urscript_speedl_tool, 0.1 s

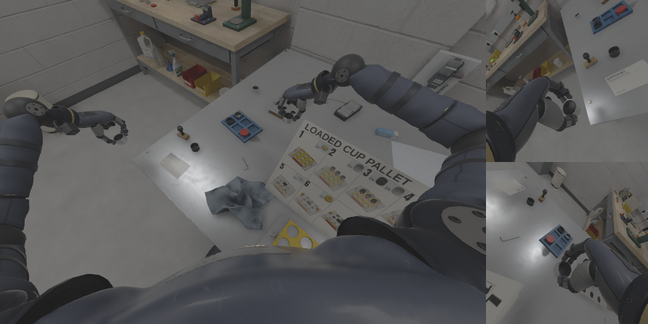R 171 428 460, 0 100 1, -81 0 58, 33, tips 15 22 124, 24 70 125, 6 70 125, -9 41 61, -21 40 55. L -473 477 400, 0 100 1, -47 1 -88, 33, tips 16 -20 125, 24 -69 125, 6 -68 125, -10 -40 63, -22 -39 57. Base. Camera 1357, 0 86 51, 100 0 0

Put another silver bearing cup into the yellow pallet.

speedl(in_tool([0.153, 0.115, -0.147, 0.03, 0.02, 0.11]), a=5) # right
rq_move(207) # right
set_thumb([0.000, 0.000, 0.000]) # right
set_index([0.000, 0.000, 0.000]) # right
set_middle([0.000, 0.000, 0.000]) # right
set_ring([0.000, 0.000, 0.000]) # right
set_little([0.000, 0.000, 0.000]) # right
speedl(in_tool([0.000, 0.000, 0.000, 0.00, 0.00, 0.00]), a=5) # left
rq_move(206) # left
set_thumb([0.000, 0.000, 0.000]) # left
set_index([0.000, 0.000, 0.000]) # left
set_middle([0.000, 0.000, 0.000]) # left
set_ring([0.000, 0.000, 0.000]) # left
set_little([0.000, 0.000, 0.000]) # left
set_base([0.000, 0.000, 0.00])
